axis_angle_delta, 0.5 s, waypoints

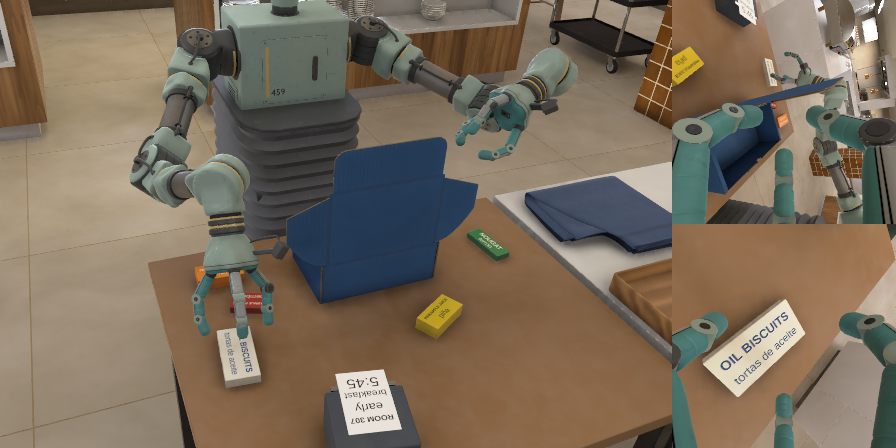R 737 -313 77, 57 -7 -82, 31 -90 29, 105, tips 0 -61 147, 52 30 147, -52 30 147. L 627 169 292, 30 -89 -35, 24 -29 93, 44, tips 0 30 147, 26 -15 146, -25 -15 146. Base. Camera 1517 -486 815, -76 33 -56, 37 93 4

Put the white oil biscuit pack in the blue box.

right position: 0.0 0.0 0.0; gripper: 10.6; thumb: 0.0 0.0 0.0; index: 0.0 0.0 0.0; middle: 0.0 0.0 0.0
left position: 2.5 -3.6 1.0; rotation: -0.51 0.85 -0.11 19.2; gripper: 4.5; thumb: 0.0 0.1 0.0; index: 0.1 0.0 0.0; middle: -0.1 0.0 0.0
base: 0.0 0.0 0.0
